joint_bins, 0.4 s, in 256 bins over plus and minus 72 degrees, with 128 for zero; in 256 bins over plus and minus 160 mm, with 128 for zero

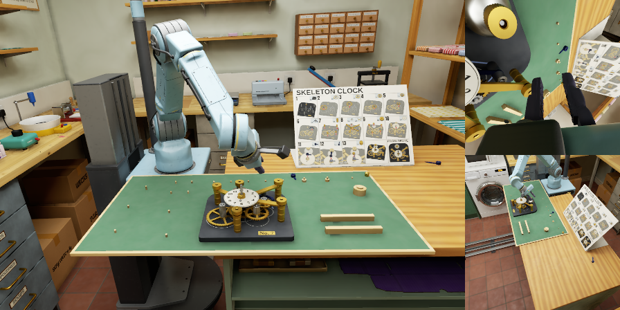R joints 69 36 15 100 8 80 88, 394 -340 119, 35 56 -75, -4 81 58, 25. Torso joints 523. Base. Camera 364 -1121 482, -6 92 -38, 100 4 -5

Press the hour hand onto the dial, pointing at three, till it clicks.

104 125 133 131 104 108 128 89 128 128 128 128
